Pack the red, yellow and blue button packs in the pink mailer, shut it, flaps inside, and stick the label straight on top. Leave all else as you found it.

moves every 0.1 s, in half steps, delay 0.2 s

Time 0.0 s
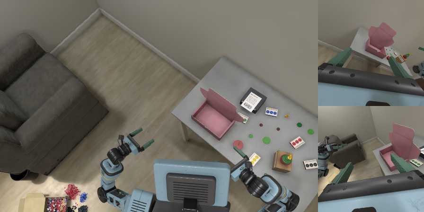C567 R532842314442533575581509558110e609885262 L429863349576525560565464433110e359907272

hold
R500496500 L500496500
R500488500e503486497 L500488500e496486498
R499476499e503474494 L500476500e496472496
R500464497e503462492 L499464499e495460494
R501456499e502456493 L499456499e494454497
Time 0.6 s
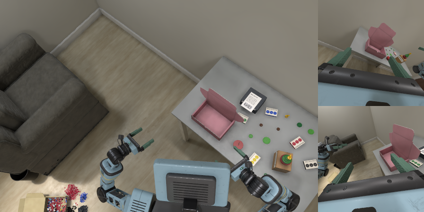C567 R532839314442533575581509558110e610882262 L429860349576525560565464433110e359903272

R500448500501500499500e500448497 L500448500500500500500e493448501
R500442500e500444500 L500444500e491444503
R499448499e500448497 L500448500e493448501
R499456499e500454492 L500454500501500499500e497454497
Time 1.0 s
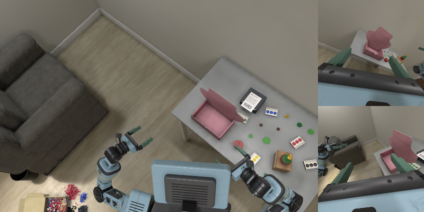C567 R532828314443533575581508558110e610871261 L428849349576525560564464433110e357892273

R500458500e500456489 L500456500e499456496
R500454500e499456490 L500456500e500454497
R499450499e499452490 L500452500e497450500
R499450499e500450489 L499450499501500501500e499450499
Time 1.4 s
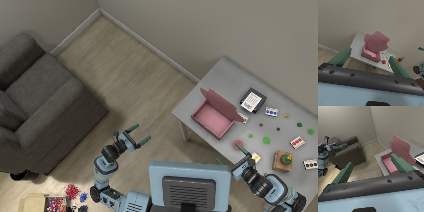C567 R532818313443533575581508558110e609861259 L428839349576524560564464432110e357882272

R501454499501500499500e500454486 L500452497e499450496
R501456499e499456484 L501456499e500452494
R500456500e499456482 L500458500e500454494
R499456499e498454480 L499456499e499452493
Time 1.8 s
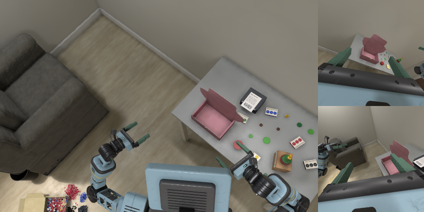C567 R532808313443533575581507559110e609850257 L429829348576524560564465432110e356871272

R499456499e498454477 L499456499e500452492
R501454499e497452476 L500454500e500448492
R501456501e497452473 L500458500e499448490
R500464503e495458469 L500464500e498450486
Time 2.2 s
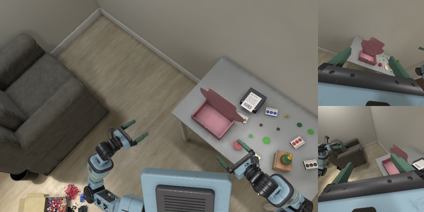C567 R532798313443533575581507559110e608840252 L428819348576523560564465432110e356861270

R500478503499500501500e493466463 L500476503e501456483
R501490504e494478470 L501490504497500500500e500468486
R503504506496500501500 L501506504496500501500e497484491
R503508506 Le496496498
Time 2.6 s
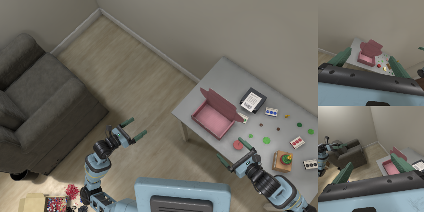C567 R532792313442532575581508559110e607832245 L428813349577524560564464432110e356851267

L500498500
hold
hold
hold
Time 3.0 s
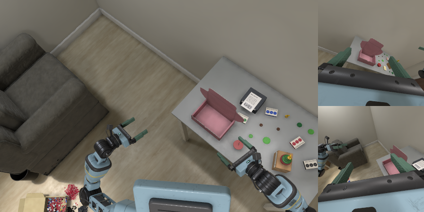C567 R532793314442534574581510558110e607832245 L429815349576525560564464433110e356851267

B505501503
B514503508
B526505514
B537507520
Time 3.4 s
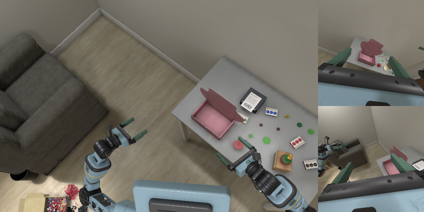C567 R531793316441533574580509559110e607832249 L427814350576525560565464433110e356851268

B546509525
B553512530
B559513533
B563514535
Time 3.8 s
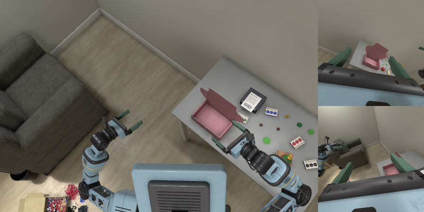C567 R525793339436534569576509565110e605832277 L419814366571525566570464438110e353851278

B565514537
B566515537
B564514536
B560513533
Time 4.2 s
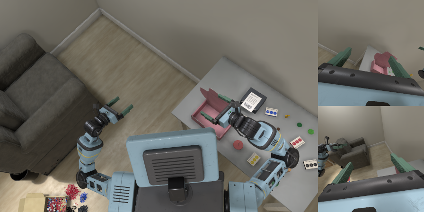C567 R512793372429534562568510573110e598832319 L404814387564525573576464446110e348851292

B554512530
B546510526
B537508522
B528505516
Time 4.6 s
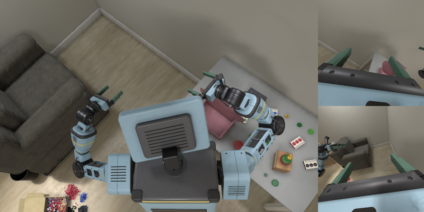C567 R498793399424534555561510578110e589832354 L389815404557525578581464453110e342851304

B517503510
hold
hold
B500500500
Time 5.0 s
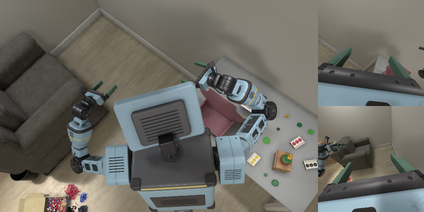C567 R492793409422534553558510581110e585832366 L383815410554525580582464456110e340851308

hold
R496502504499498501500
R493502498497496503500
R492498488498492504500e504500496
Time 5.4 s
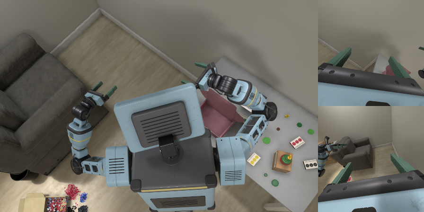C567 R492793408422534552558510581110e585832366 L383814409554525580582464456110e340851308

R489496483498488507500e509500492
R488496481497486511500e509502492
R484494480495484513500e509504492
R482490475494482514500e509502492
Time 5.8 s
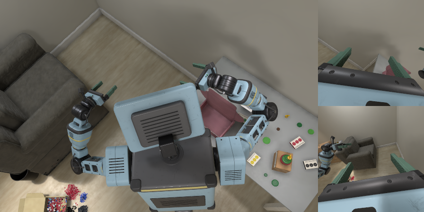C567 R490793404416530545551514585110e586833364 L383814409554525580582464456110e340851308

R484484471492480518500e510502490
R484484471491480522500e510506488 L500502500
R487478471491480525500e512506486
R491470473489480529500e513504485
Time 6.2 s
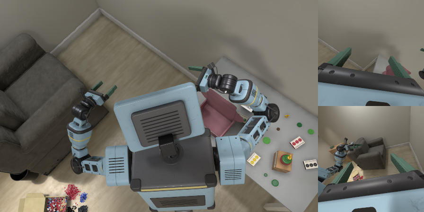C567 R486790399407521531536525590110e588834362 L383814409554525580582464456110e340851308

R497468476486480532500e515506484
R502460479485482536500e516506482
R509452486483486540500e516504482
R517450498479490545500e516506479
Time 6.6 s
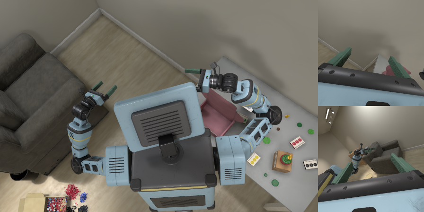C567 R486783393401500517516540590110e591834359 L383814409554525580582464456110e340851308

R527448511474496546500e516506479
R537448525473500547500e516504479
R547456541470506547500e518504478
R555462556467512547500e518502478
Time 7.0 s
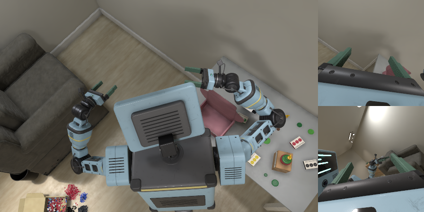C567 R491772396406471516496558581110e595835355 L383814409554525580582464456110e340851308

R563474570462516547500e518502475
R574490585457522545500
R582508596453528541500
R587532602449532536500e519496477
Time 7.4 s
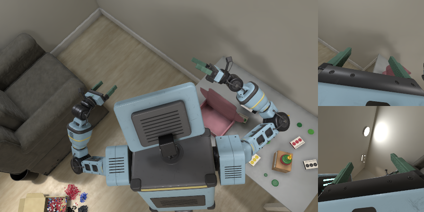C567 R504766410423449538482575564110e599835350 L383814409554525580582464456110e340851308

R590554602445536532500e519494477
R591580601441538525500e518496475
R593598591440538521500e515494475
R594622577436540516500e515494475
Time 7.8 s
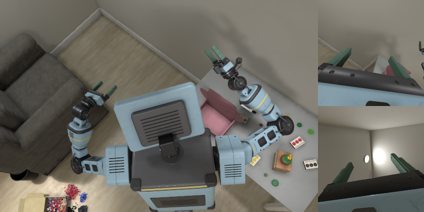C567 R523777432449456574475590536110e602835344 L383814409554525580582464456110e340851308

R591640560432538509500e516494477
R586654540431536505500e515492478
R581660517428534502500e513490479
R579662494427530498500e513490479
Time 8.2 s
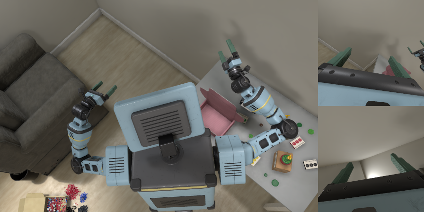C567 R543806446476497597473596496110e606834339 L383815409554525580582464456110e340851308

R579660476428528493500e512492481
R581650460430526489500e509494483
R580630448433524486500e509490486
R576620437435520486500e506496489
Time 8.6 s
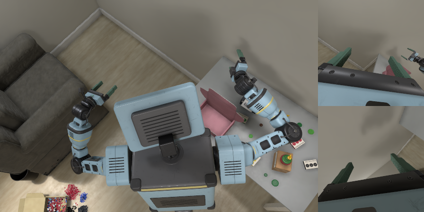C567 R560840441497547588472584454110e609832334 L383814409554525580582464456110e340851308

R569604430438516487500e506498489
R563588424441514490500e505498490
R555572421445510491500e503496492
R547560421448508491500e503496492
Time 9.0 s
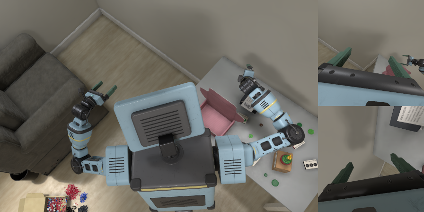C567 R575863427513581557471558424110e610831331 L383814409554525580582464456110e340851308

R539546422452506493500e503496494
R532538426455504496500e503498494
R526530432459502497500e502500496
R522520438465500497500e502498496
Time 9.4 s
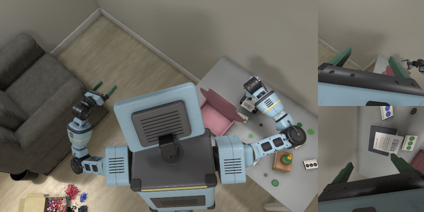C567 R584874410519595524470529409110e611830329 L383815409554525580582464456110e340851308

R517516445469500499500
R513510455475500499500
R511506465480500499500
R508504473484500501500
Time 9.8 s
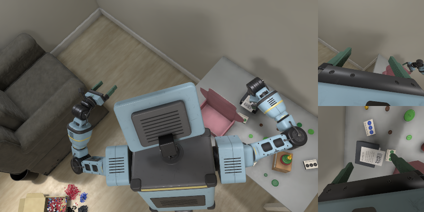C567 R588877398520598502471508405110e612829328 L383814409554525580582464456110e340851308

R503502483490500501500
R502500493494500500500
hold
hold
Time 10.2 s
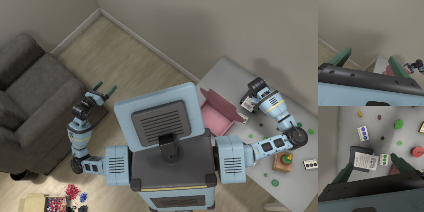C567 R589878394520598494471500404110e612828328 L383814409554525580582464456110e340851308

R534532498500500500487
R568564497501500499475
R582578494
R581574496500500500484
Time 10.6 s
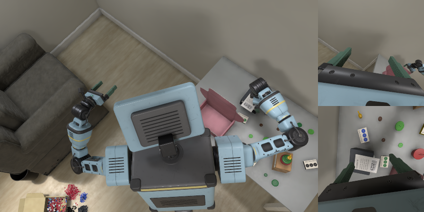C567 R596884394520598494471500404088e613827325 L383814409554525580582464456110e340851308

R581574496500500500500
R575570495
R547544497
R516514499
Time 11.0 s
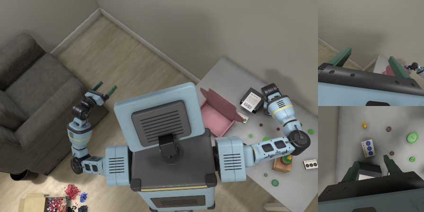C567 R613900393520598493470500404072e614828322 L383814409554525580582464456110e340851308

hold
hold
hold
hold
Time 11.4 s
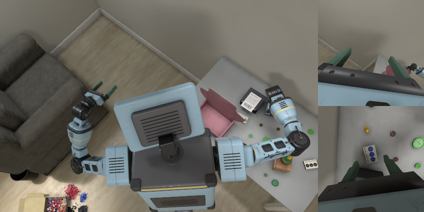C567 R615902393520598494470500404072e614828322 L383814409554525580582464456110e340851308

R503532503
R506562503500498500500
R507574502
R511564503
R511554500
